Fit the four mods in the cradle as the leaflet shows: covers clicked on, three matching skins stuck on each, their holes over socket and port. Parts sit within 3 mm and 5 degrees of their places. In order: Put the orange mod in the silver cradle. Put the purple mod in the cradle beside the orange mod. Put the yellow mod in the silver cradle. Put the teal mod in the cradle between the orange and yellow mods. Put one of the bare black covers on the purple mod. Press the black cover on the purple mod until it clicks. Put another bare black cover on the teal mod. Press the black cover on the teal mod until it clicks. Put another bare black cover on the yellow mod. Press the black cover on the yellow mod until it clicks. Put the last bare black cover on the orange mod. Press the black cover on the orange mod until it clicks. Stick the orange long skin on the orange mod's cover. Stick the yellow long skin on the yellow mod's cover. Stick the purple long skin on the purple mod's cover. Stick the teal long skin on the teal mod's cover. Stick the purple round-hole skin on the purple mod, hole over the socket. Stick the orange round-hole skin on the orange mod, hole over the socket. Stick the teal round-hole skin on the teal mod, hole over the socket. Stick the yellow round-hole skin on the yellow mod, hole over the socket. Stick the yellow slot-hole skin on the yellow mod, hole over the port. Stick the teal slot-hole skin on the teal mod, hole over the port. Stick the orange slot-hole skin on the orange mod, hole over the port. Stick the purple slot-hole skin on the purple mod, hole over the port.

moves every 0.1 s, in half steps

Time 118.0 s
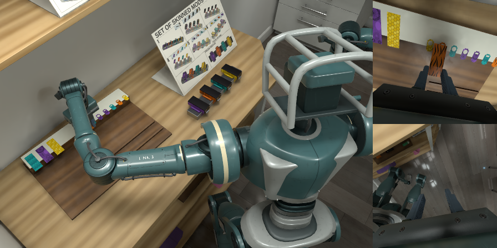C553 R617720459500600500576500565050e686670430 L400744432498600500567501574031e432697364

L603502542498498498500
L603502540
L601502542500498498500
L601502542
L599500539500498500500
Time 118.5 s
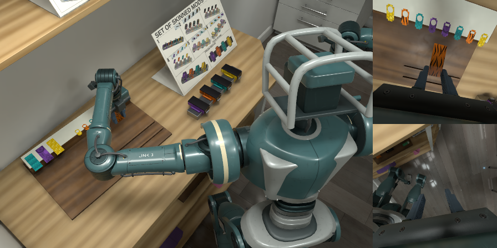C553 R617720459500600500576500566050e686670430 L427744443498600500566501575031e431698369

L599500539
L599500539e500506555
L601500542500498498500e503504563
L599500541
L599500541500498500500
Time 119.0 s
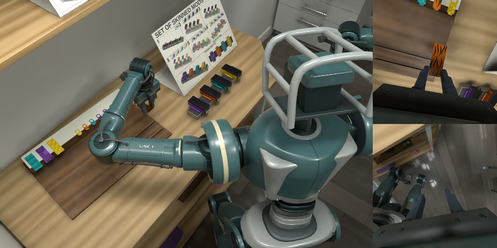C553 R617720459500600500576500565050e686670430 L453745454498600500565501576031e432701384

L599500541498498500500
L599500541
L599500539500498498500
L599500539
L599500541500498500500
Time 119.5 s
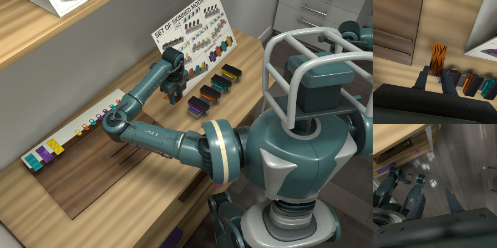C553 R617720459500600500576500566050e686670430 L480744466498600500564501577031e438704406

L599500541e546500584
L599500541500498500500
L599500541
L597504539
L591506538502498500500
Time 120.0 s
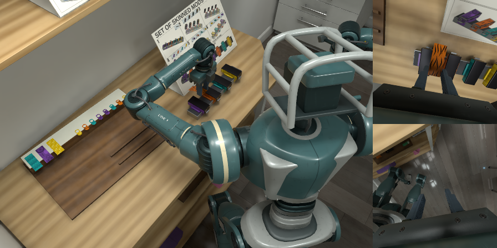C553 R617720459500600500576500566050e686670430 L507745477498600499562502578031e453704428

L570514529
L546520519
L521516509500500498500
hold
hold
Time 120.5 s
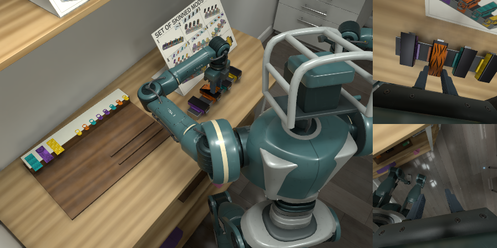C553 R617720459500600500576500566050e686670430 L518748482498600499562501579031e462706435

hold
hold
L502510498502500500500
L503520496
L501524496502498498500
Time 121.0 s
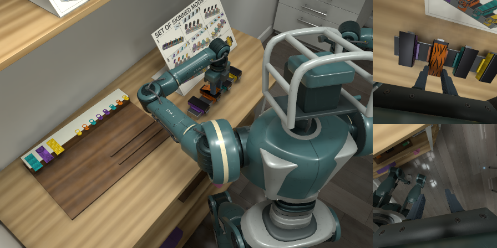C553 R617720459500600500576500565050e686670430 L518750481498600501562501579031e461707435

L500524498
L500520500500500500500
L500514500
hold
L502502500
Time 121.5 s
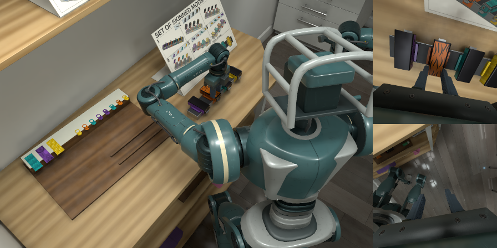C553 R617720459500600500576500565050e686670430 L518754481499600501561500579031e461709434

hold
hold
L500500500500500500506
hold
hold
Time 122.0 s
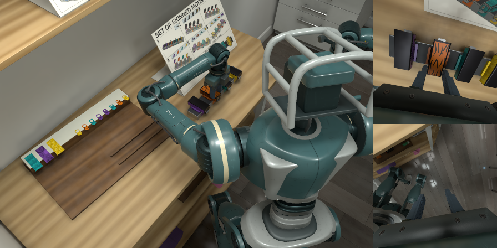C553 R617720459500600500576500565050e686670430 L518755481499600501561500579037e461709434

hold
hold
L498494500
L498488502500500500497
hold
L500498500500500500497
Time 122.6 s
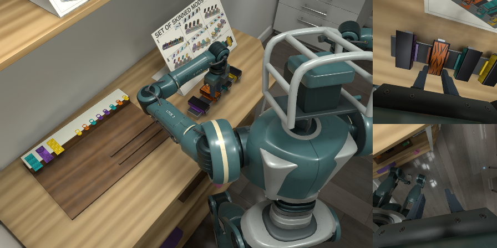C553 R617720459500600500576500565050e686670430 L518753481499600501561500579031e461708434

hold
L500500500500500500497
hold
L500500500500500500497
hold
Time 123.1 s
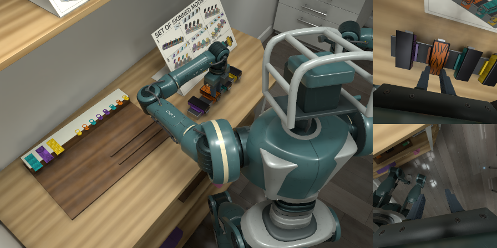C553 R617720459500600500576500565050e686670430 L518753481499600501561500579025e461708434

L500500500500500500497
hold
L500500500500500500497
hold
L500500500500500500497
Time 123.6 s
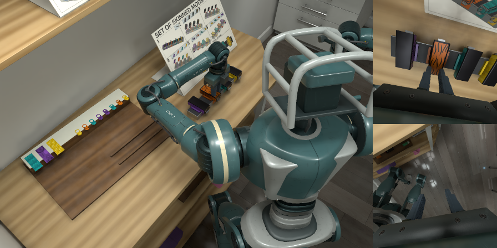C553 R617720459500600500576500566050e686670430 L518753481499600501561500579016e461708434

hold
L500502500500500500497
L500510500
L500516500
L500512500
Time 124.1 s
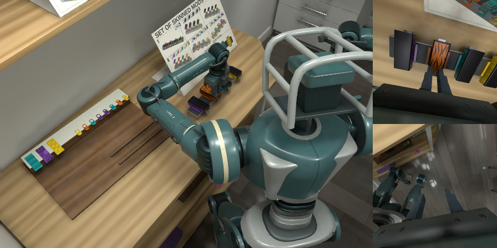C553 R617720459500600500576500566050e686670430 L518754481499600501561500579013e461709434

L500506500
L500498500
L498490502
L489488508
L479494517
L475500520
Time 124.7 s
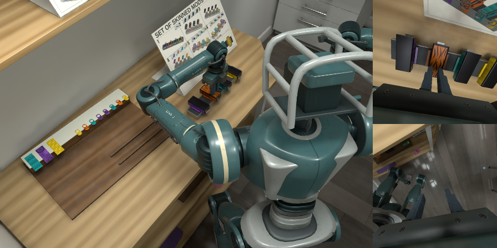C553 R617720459500600500576500565050e686670430 L516753483499600501561500579013e460708434

L479502517
L486508510
L495516503
L500514500
L500506500
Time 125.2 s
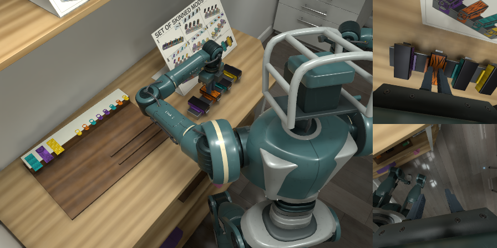C553 R617720459500600500576500566050e686670430 L513754485499600501561500579013e460709433

L500498500
L500490502
L491488509
L480494515
L475500518
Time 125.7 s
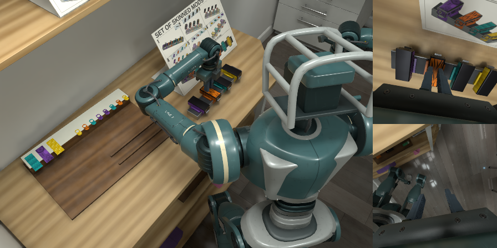C553 R617720459500600500576500565050e686670430 L510753487499600501561500579013e459708433

L479502519
L488508510
L495516503
L500514500
hold
hold
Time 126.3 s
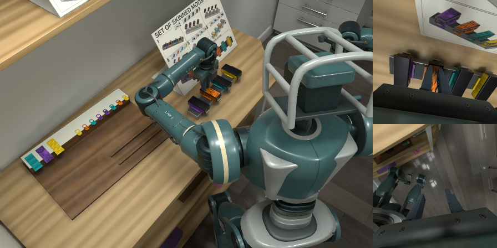C553 R617720459500600500576500566050e686670430 L507754489499600501561500579013e459708433

L500494500
L498480500500500500523
L491460495
L476450484
L446460468
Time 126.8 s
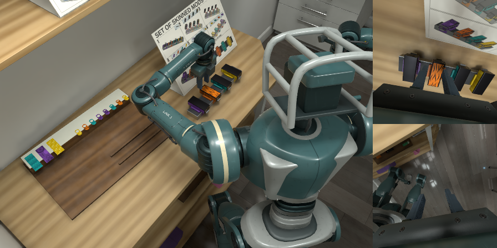C553 R617720459500600500576500565050e686670430 L504746487499600501561500579036e457705432

L420478454500502500500
L407490448
L405496445498502500500
L405500445
L405500445500502500500
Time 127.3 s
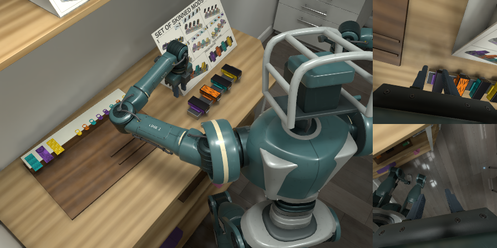C553 R617720459500600500576500565050e686670430 L479744473499600501563500578036e441704412

L405500445
L405500445500502502500
L407500446
L407500448498502500500
L405500447
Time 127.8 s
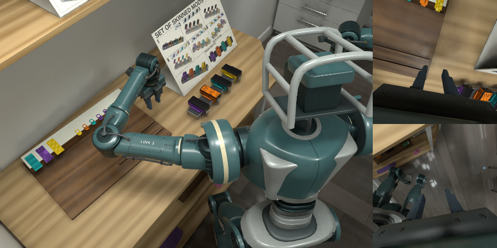C553 R617720459500600500576500565050e686670430 L453744458499600501564500577036e433702389

L405500447500502500500
L403500447
L403500449500502500500
L402502451
L402500451500502502500
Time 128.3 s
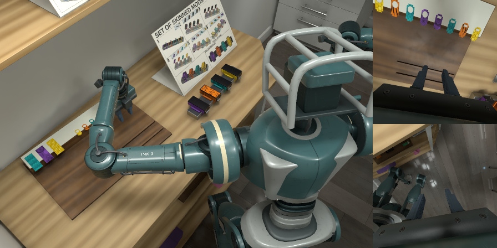C553 R617720459500600500576500565050e686670430 L427744443499600501565500576036e431698370

L404498451
L404500453500502500500
L402500453500502500500
L400500453
L400500451500502502500
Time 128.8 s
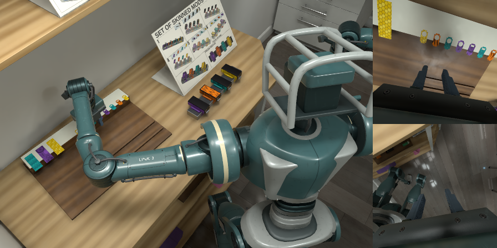C553 R617720459500600500576500566050e686670430 L401744430499600501567500575036e432696362

L402500451
L402500453500502502500
L402500455
L406508455500502502500
L413518459
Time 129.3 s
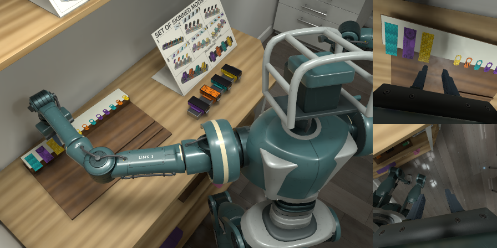C553 R617720459500600500576500566050e686670430 L376745417499600501568500573036e432697366

L439528473
L470534487
L488526496
hold
hold
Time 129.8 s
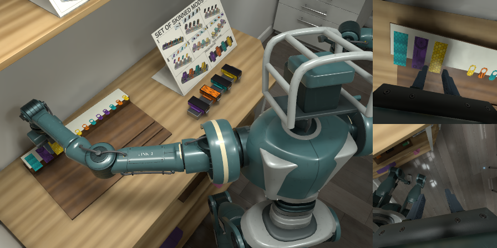C553 R617720459500600500576500565050e686670430 L369751414499600500568501573036e431699370

hold
hold
L500512500
L500522500
L500524500498500500500
L500518502
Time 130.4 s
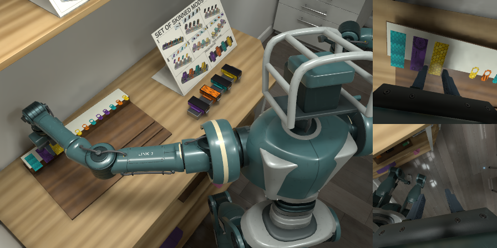C553 R617720459500600500576500566050e686670430 L369754414499600500568501573036e431700370

L500510502
hold
hold
L500500500500500500497
hold
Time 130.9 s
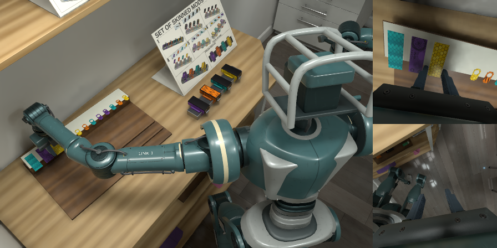C553 R617720459500600500576500566050e686670430 L369755414499600500568501573033e431700371

L500500500500500500497
hold
L500500500500500500497
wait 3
L500474500
L506448503
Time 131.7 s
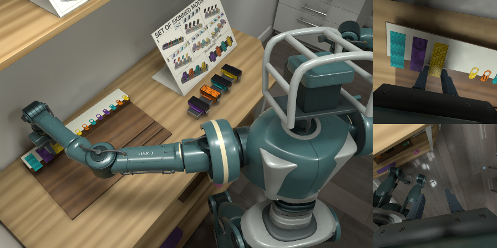C553 R617720459500600500576500565050e686670430 L369752414499600500568501573031e431700371

L536444516
L566456530
L587476539
L598492545
L600502545500498498500
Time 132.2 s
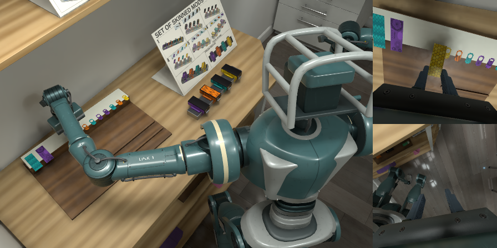C553 R617720459500600500576500565050e686670430 L389744424498600500568502573031e432696363

L601502543
L600502545498498498500
L602502548
L602502548
L600500545500498498500
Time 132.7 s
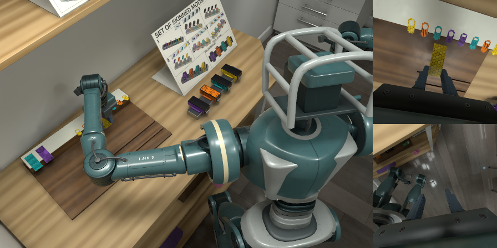C553 R617720459500600500576500566050e686670430 L415744436498600499567502574031e432696363

L598500545
L598500545
L598500545
L596500545500498500500
L598502547e500512565
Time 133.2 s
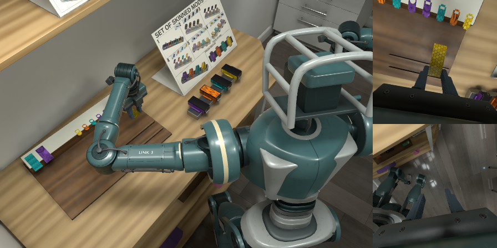C553 R617720459500600500576500566050e686670430 L442744449498600500566502575031e431701374

L598500547e504512567
L598498545
L598500545500498498500
L596500547
L596500547
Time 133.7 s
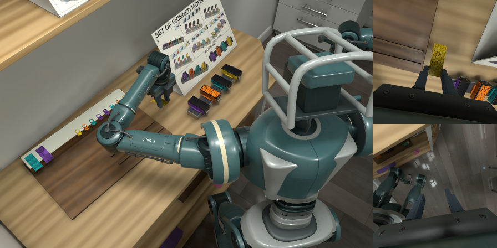C553 R617720459500600500576500565050e686670430 L468744462498600500565501576031e434705395

L596502547
L596502549500498500500
L594500551e544494585
L593498554e550486584
L590500558500498500500e558488584
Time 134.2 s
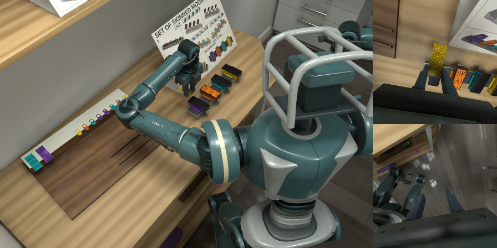C553 R617720459500600500576500566050e686670430 L493744476498600500564501577031e445706418

L590502560e561480578
L588500562e566476573
L587498566
L585500565
L585500565502498498500
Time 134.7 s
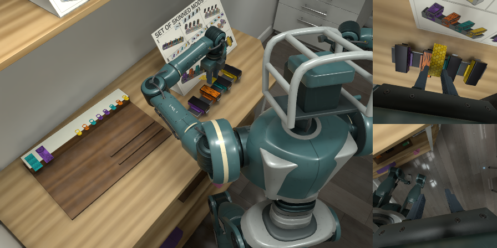C553 R617720459500600500576500566050e686670430 L517744493498600499563502577031e465702438

L585500565
L585500567500498500500
L585502567
L582506563502498500500
L562514548
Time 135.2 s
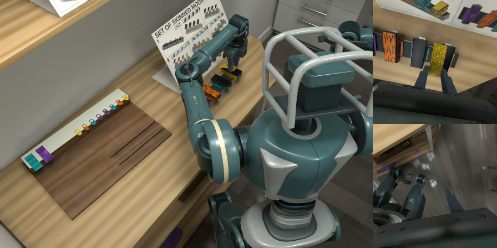C553 R617720459500600500576500566050e686670430 L539745510498600499562502579031e493699450

L540520532
L518514517
L505506505
hold
hold
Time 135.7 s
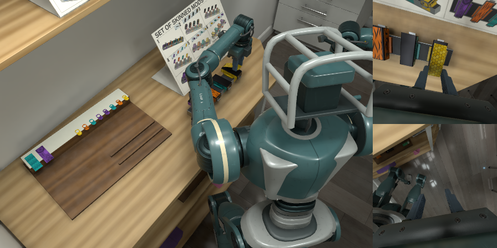C553 R617720459500600500576500566050e686670430 L543748513498600499562502579031e501699451

hold
L500512498502500498500
L500522498
L500528498
L500526500
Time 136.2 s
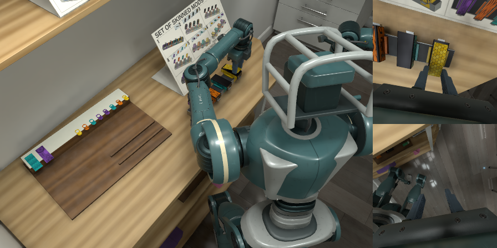C553 R617720459500600500576500565050e686670430 L543752512499600500562500579031e500702451

L500520500
L500514500
L500508500
hold
hold
L500502500500500500506
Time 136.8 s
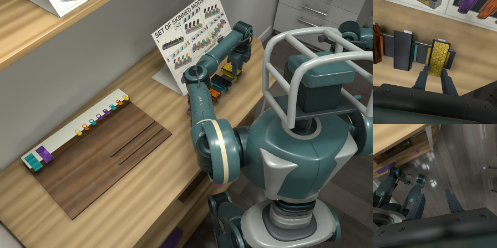C553 R617720459500600500576500565050e686670430 L543755512499600501562500579031e500703451

hold
hold
hold
L498498500
L498492500
L498490502500500500497
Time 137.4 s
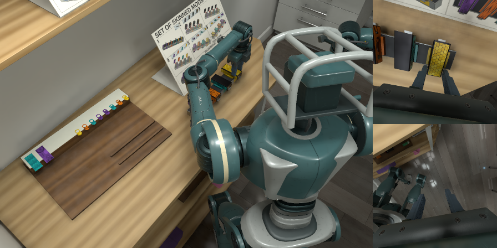C553 R617720459500600500576500566050e686670430 L542754512499600500562500579037e500703451

hold
L502498500500500500497
L502498500500500500497
L500498500500500500497
L500500500500500500497
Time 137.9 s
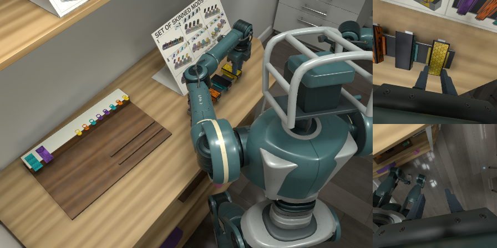C553 R617720459500600500576500565050e686670430 L543753512499600500562500579030e500702451

L500500500500500500497
L500500500500500500497
L500500500500500500497
L500500500500500500497
L500500500500500500497
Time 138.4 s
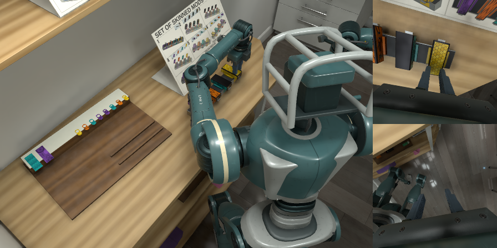C553 R617720459500600500576500566050e686670430 L543753512499600500562500579022e500702451

L500500500500500500497
L500500500500500500497
L500500500500500500497
L500500500500500500497
L500500500500500500497
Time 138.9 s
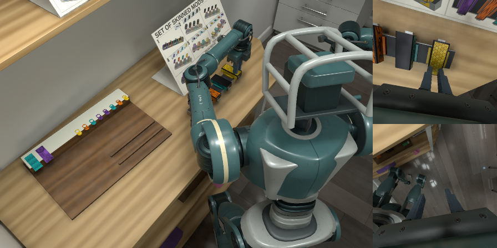C553 R617720459500600500576500566050e686670430 L543753512499600500562500579015e500702451

L500506500
L500514500
L500516500
L500510500
L500504500
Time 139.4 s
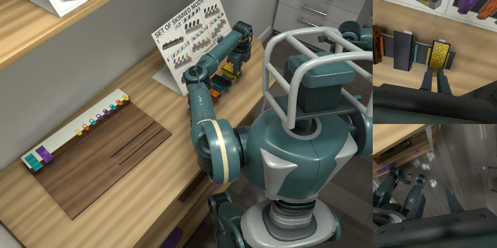C553 R617720459500600500576500566050e686670430 L543755512499600501562500579013e500703451

L500494500
L493490505
L484492514
L477496519
L477498519
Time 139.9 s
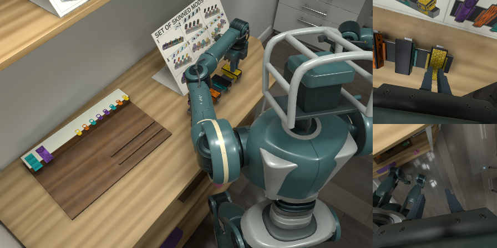C553 R617720459500600500576500565050e686670430 L539753515499600500562501579013e500702451

L482504513
L493514507
L498516502
L500510500
L500504500
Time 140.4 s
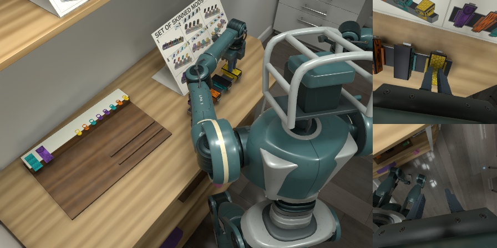C553 R617720459500600500576500565050e686670430 L537755516499600500562500579013e501702451

L500494500
L495490505
L484490514
L477496519
L477500519
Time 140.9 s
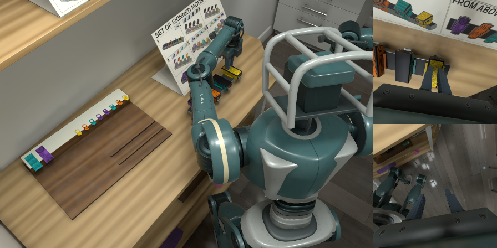C553 R617720459500600500576500565050e686670430 L534753519499600500562501579013e502701451

L484506514
L491514507
L498516502
L500510500
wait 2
L500496500
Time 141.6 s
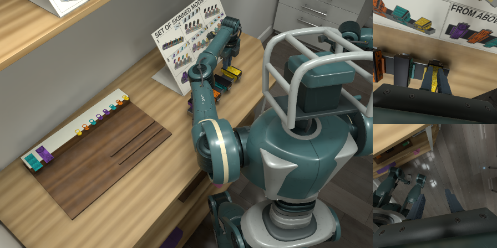C553 R617720459500600500576500566050e686670430 L532755520499600500562500579013e503701451

L500480500
L501460496
L501452490
L501462478
L502476470
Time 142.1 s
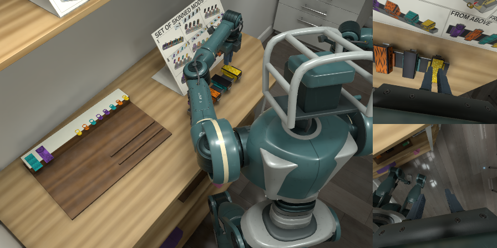C553 R617720459500600500576500565050e686670430 L532745517499600500562500579013e500698451

L501490478
hold
L500500498
L500500500
B499500501
B496505505
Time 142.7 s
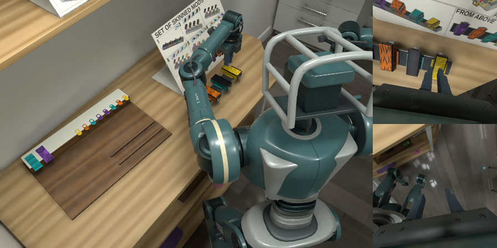C553 R617720459500600500575500566050e686670430 L532745515499600500561501579013e496698451

B490513512
B484521519
B480526524
B479527525
B481524523
